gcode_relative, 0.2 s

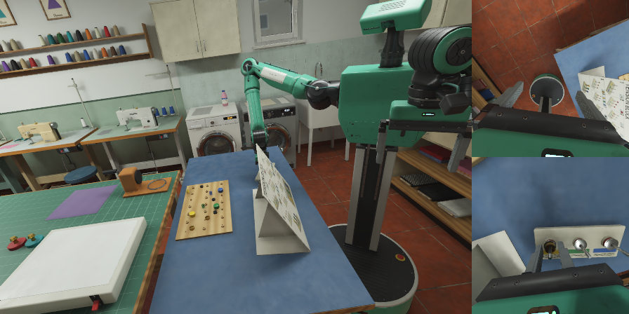R 163 -528 871, 0 0 -100, -94 -34 0, 31. L 610 50 1253, 0 0 -100, 0 -100 0, 110. Base. Camera 1142 -34 1511, -75 -50 -44, -50 86 -12

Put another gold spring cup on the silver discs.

T1 G91 G1 X0.0 Y-0.1 Z14.0
